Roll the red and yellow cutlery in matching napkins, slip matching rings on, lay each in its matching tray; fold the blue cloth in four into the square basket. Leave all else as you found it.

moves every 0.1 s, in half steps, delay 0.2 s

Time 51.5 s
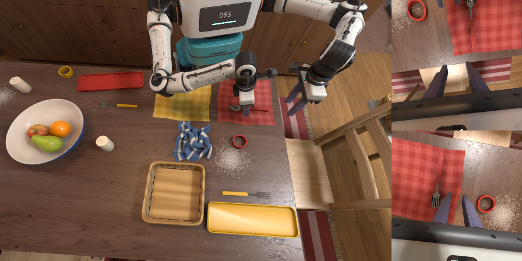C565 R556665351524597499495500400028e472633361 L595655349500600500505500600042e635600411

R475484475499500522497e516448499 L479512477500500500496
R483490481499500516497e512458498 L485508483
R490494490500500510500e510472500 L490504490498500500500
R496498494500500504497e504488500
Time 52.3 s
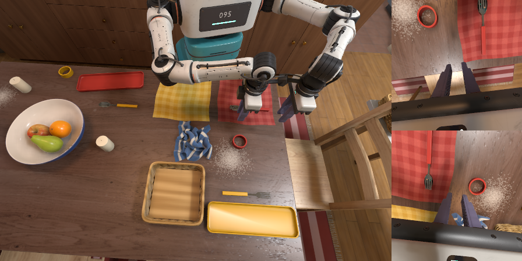C565 R548661343500600500495500400025e478615359 L588658341500600500504500600026e627601404

hold
B496500500
B484500500
R500498502 B470500500
B464500499
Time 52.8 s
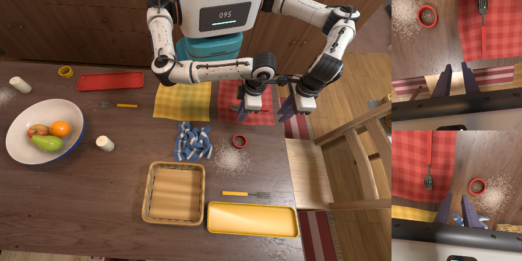C565 R548661343500600500495500400025e478615360 L588658341500600500504500600026e627601405

B469500499
B484500500
hold
hold
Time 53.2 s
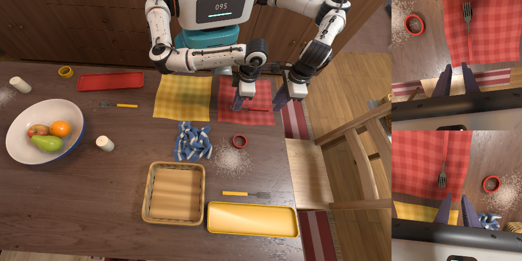C565 R544660357500600500495500400025e474615373 L584658355500600500505500600026e624601418

hold
hold
hold
hold
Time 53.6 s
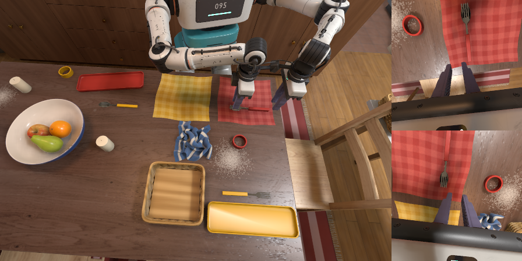C565 R544661357500600500495500400025e474615373 L585658355500600500504500600026e624601419

R500508500 L498508500
R500518498e494496498 L498520498
R500534496e490496498 L496538494
R500548494e492512500 L492554494
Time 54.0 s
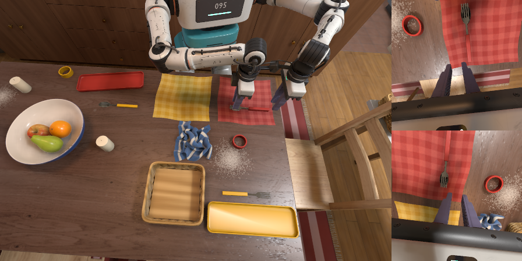C565 R544662357500600500495500400025e474615373 L584659355500600500505500600026e623602419

R502558494 L490566492
R502562494 L490570492
R502560492 L492568492
R500554494 L494558494
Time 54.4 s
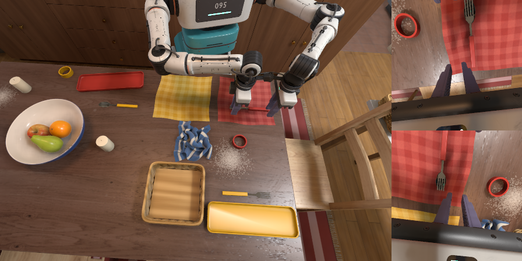C565 R544673356500600500495500400025e472618373 L583672354500600500505500600026e623607417

R502542498 L496546496
R500534498 L498536500
R500526498 L500528500
R500522500 L500522500
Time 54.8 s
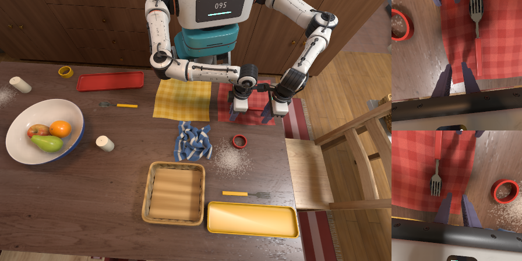C565 R545684355500600500495500400025e472624374 L581684353500600500504500600026e621614416

R500514500 L500514500
R500508500 L500508500
L500506500
hold
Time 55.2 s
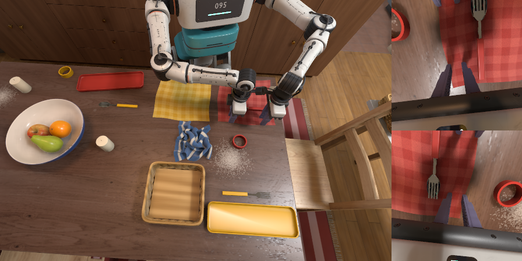C565 R545688355500600500495500400025e472626374 L581688353500600500505500600026e621616416

hold
R500504500500500500497 L500504500500500500496
R500504500500500500492 L500504500500500500491
L500504502
R500504502
R500504504500500500497 L500504504
R500504506502500500494 L502504504502500500494
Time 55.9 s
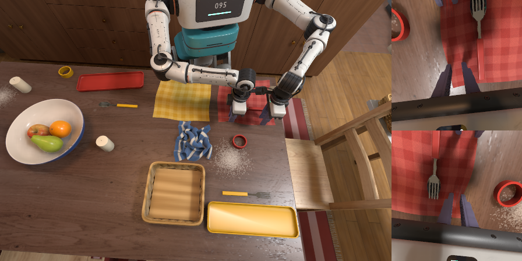C565 R545688355500600500495500400017e472626374 L581688353500600500505500600019e622616416

L502504504
R500504504500500500494 L502504504500500500494e504494502
R500504506500500500494 L502504506500500500494
R500504506 L502504506
